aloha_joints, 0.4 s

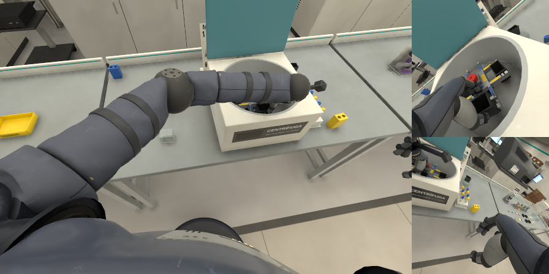R joints 120 109 -113 135 65 -71 39, 381 -419 276, -1 0 -100, 99 -15 -1, 43, tips 15 18 125, 24 76 125, 7 76 125, -10 40 66, -21 39 60. L joints 76 -11 -94 59 42 -86 98, 603 -111 149, -1 0 -100, -92 -39 1, 34, tips 14 -21 124, 24 -70 126, 6 -71 125, -10 -43 56, -22 -42 50. Torso joints 747. Base. Camera 118 14 664, 51 11 -85, 21 -98 0
[1.333, -0.184, -1.633, 1.025, 0.741, -1.499, 1.702, 0.36, 0.014, -0.021, 0.124, 0.024, -0.070, 0.126, 0.006, -0.071, 0.125, -0.010, -0.043, 0.056, -0.022, -0.042, 0.050, 2.093, 1.896, -1.973, 2.354, 1.139, -1.238, 0.673, 0.45, 0.015, 0.018, 0.125, 0.024, 0.076, 0.125, 0.007, 0.076, 0.125, -0.010, 0.040, 0.066, -0.021, 0.039, 0.060, 0.747, 0.000, 0.000, 0.000]

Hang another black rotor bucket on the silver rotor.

[1.316, -0.187, -1.640, 1.015, 0.728, -1.487, 1.707, 0.20, 0.017, -0.050, 0.115, 0.022, -0.056, 0.121, 0.005, -0.056, 0.120, -0.010, -0.043, 0.056, -0.022, -0.042, 0.050, 2.093, 1.897, -1.973, 2.355, 1.139, -1.238, 0.672, 0.45, 0.014, 0.018, 0.125, 0.024, 0.077, 0.125, 0.007, 0.076, 0.125, -0.010, 0.040, 0.066, -0.021, 0.039, 0.060, 0.748, 0.000, 0.000, 0.000]
